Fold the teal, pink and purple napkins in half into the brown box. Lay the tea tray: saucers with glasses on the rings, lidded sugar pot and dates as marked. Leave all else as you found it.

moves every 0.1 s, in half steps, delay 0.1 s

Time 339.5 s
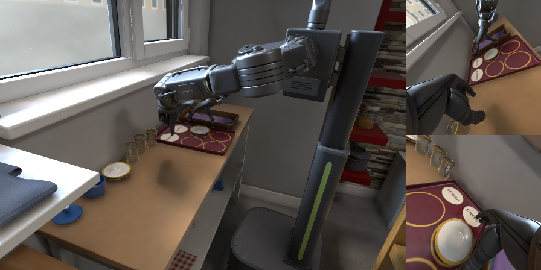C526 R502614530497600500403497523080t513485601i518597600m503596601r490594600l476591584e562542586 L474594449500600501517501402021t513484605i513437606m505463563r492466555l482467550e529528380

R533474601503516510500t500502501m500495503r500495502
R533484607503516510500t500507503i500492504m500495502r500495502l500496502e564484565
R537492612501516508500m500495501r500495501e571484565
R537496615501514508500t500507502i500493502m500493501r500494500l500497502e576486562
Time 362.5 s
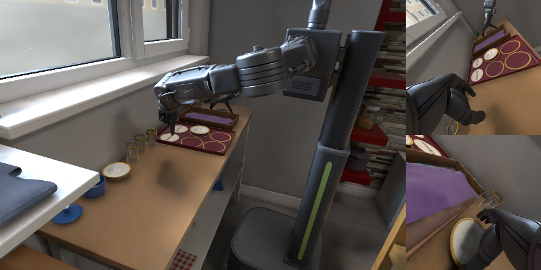C526 R531629595500600500402500521080t513477596i517602596m504602597r489603594l476598578e617550612 L474594449500600501517500402021t513484605i513437606m505463563r492466555l482467550e529528381

hold
hold
Rt499502502i500498502m500498502r500498502l500498502
Rt499503502i500499500m499500500r500496503
Rt500506502i500497501m500499500
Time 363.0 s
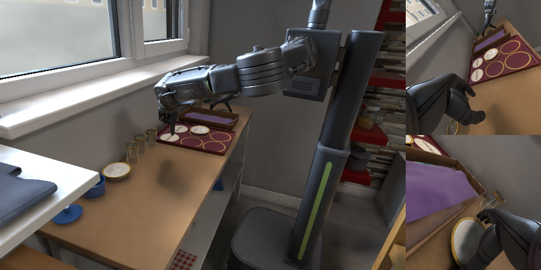C526 R531629595500600500402500521080t512478597i517601597m503601598r490601596l476597579e617550611 L474594449500600501517500402021t513484605i513437606m505463563r492466555l482467550e529528381

Rt500502501i500497502m500497502
Rt500501500i500499501m500499501
Rt500503501i500498501m500499500
Rt500499500i500501500m500501500
Rt500501501i500499501m500499501
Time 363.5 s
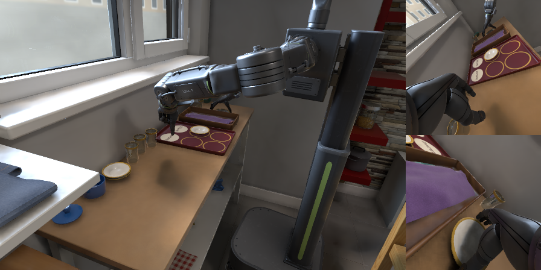C526 R531629595500600500402500521080t513483599i517598599m503600599r490599597l476596580e617550611 L474594449500600501517500402021t513484605i513437606m505463563r492466555l482467550e529528381

Rt500498499i500500501r500498501l500498501
Rt500502501i500499501r500497502l500497502
Rt500504501i500497501m500499500
Rt500500501i500496502m500498502l500499501
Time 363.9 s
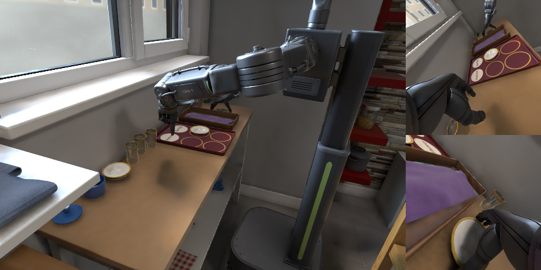C526 R531629595500600500402500521080t512484600i517596600m503599600r490596599l476593582e617550611 L474594449500600501517500402021t513484605i513437606m505463563r492466555l482467550e529528381

Rt500499500m500499500
Rt500502501i500497501m500499500
Rt500501500i501500500m500499500
Rt500504501i500498501m500498501
Rt500500501i500501500m500499501r500497501l500498502
Rt500502502i500498502m500496503r500497502l500497502
